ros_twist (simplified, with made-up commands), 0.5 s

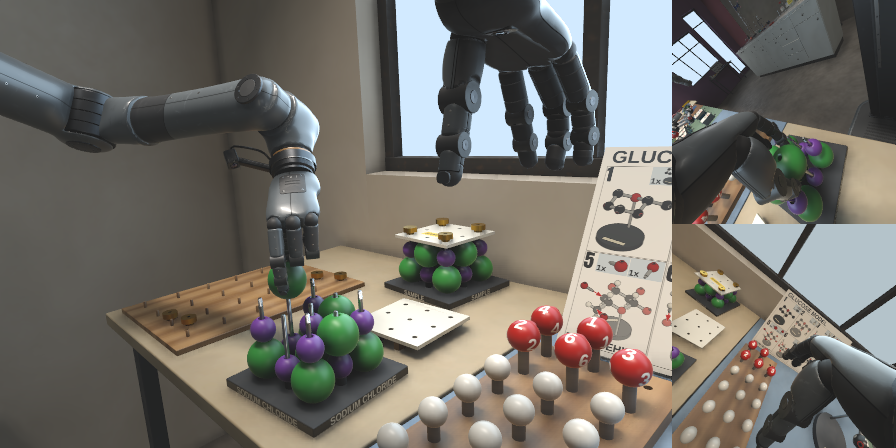R 502 -340 292, 0 0 -100, 100 0 0, 96, tips 17 -13 122, 29 106 123, 6 107 125, -18 107 121. L 475 -37 139, 0 0 -100, 52 85 0, 28, tips 16 -15 123, 26 -75 125, 6 -45 63, -14 -42 57. Base. Camera 174 -570 329, 57 80 -20, 80 -59 -8

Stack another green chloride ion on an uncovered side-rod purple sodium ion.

right_twist: {linear: {x: 0.000, y: 0.000, z: 0.000}, angular: {x: 0.00, y: 0.00, z: 0.00}}
right_gripper: {position: 0.096}
right_thumb: {thumb_x: 0.000, thumb_y: 0.000, thumb_z: 0.000}
right_index: {index_x: 0.000, index_y: 0.000, index_z: 0.000}
right_middle: {middle_x: 0.000, middle_y: 0.000, middle_z: 0.000}
right_ring: {ring_x: 0.000, ring_y: 0.000, ring_z: 0.000}
left_twist: {linear: {x: -0.001, y: 0.000, z: -0.013}, angular: {x: 0.00, y: 0.00, z: 0.00}}
left_gripper: {position: 0.013}
left_thumb: {thumb_x: 0.000, thumb_y: 0.000, thumb_z: 0.000}
left_index: {index_x: 0.000, index_y: 0.000, index_z: 0.000}
left_middle: {middle_x: 0.000, middle_y: 0.000, middle_z: 0.000}
left_ring: {ring_x: 0.000, ring_y: 0.000, ring_z: 0.000}
cmd_vel: {linear: {x: 0.000, y: 0.000}, angular: {z: 0.000}}
